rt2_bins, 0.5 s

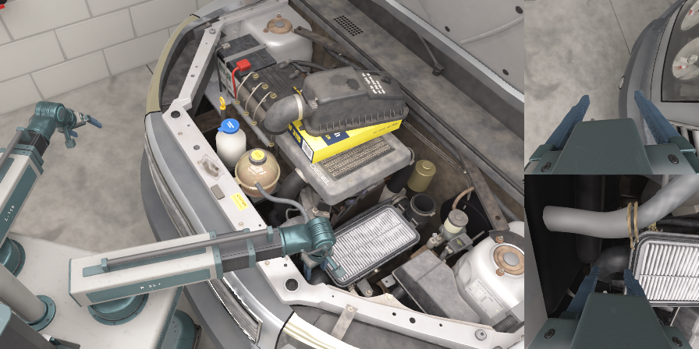R 291 -640 826, 5 -6 -100, 70 -71 8, 44. L 606 224 858, 50 5 -86, 49 -84 24, 80. Camera -268 -589 2014, 58 12 -80, 23 -97 2

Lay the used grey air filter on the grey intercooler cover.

0 134 122 129 128 128 128 115 128 129 128 128 128 128 0
